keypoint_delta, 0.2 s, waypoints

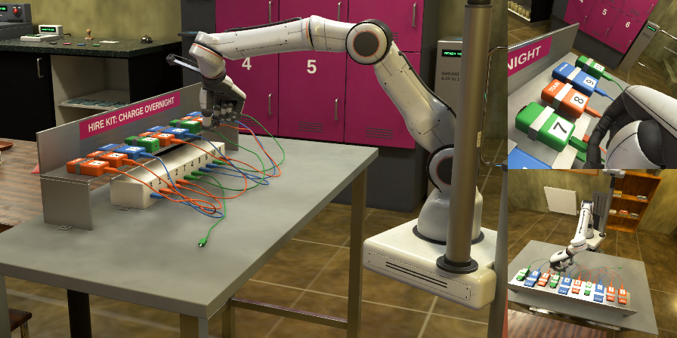R -125 451 1961, -16 98 7, 39 0 92, 0, tips 24 59 153, 26 75 157, 9 62 96, -14 59 86, -31 57 78. Base. Camera 1401, 0 28 96, 100 0 0

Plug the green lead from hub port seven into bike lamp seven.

R500501499498500496502500504t500489502i499509500m500501506r500501505l501498505 B501499500
